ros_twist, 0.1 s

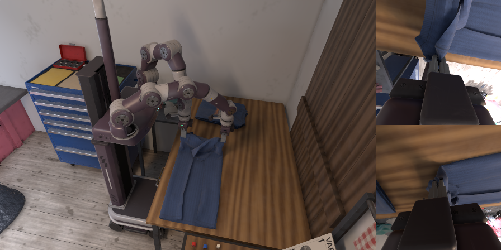R 545 36 934, -1 0 -100, 0 -100 0, 4. L 316 26 936, 0 1 -100, -1 -100 -1, 8. Base. Camera 502 -997 1865, -12 76 -64, 98 19 3

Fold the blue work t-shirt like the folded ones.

right_twist: {linear: {x: -0.001, y: 0.004, z: 0.000}, angular: {x: 0.00, y: 0.00, z: 0.00}}
right_gripper: {position: 0.000}
left_twist: {linear: {x: -0.001, y: 0.004, z: 0.000}, angular: {x: 0.00, y: 0.00, z: 0.00}}
left_gripper: {position: 0.008}
cmd_vel: {linear: {x: -0.011, y: -0.262}, angular: {z: 0.01}}
